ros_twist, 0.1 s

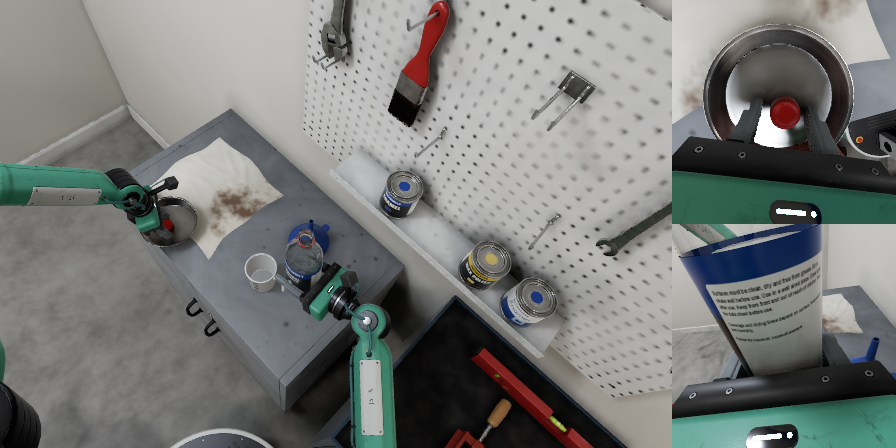R 555 247 217, -11 98 -18, 99 11 0, 65. L 445 614 31, 20 -11 -97, -43 -90 1, 50. Camera 306 2 1090, 40 26 -88, 70 -71 11

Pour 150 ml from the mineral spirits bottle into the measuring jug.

right_twist: {linear: {x: 0.000, y: 0.000, z: 0.000}, angular: {x: 0.00, y: 0.00, z: 0.00}}
right_gripper: {position: 0.061}
left_twist: {linear: {x: -0.004, y: -0.001, z: 0.016}, angular: {x: 0.00, y: 0.00, z: 0.00}}
left_gripper: {position: 0.050}
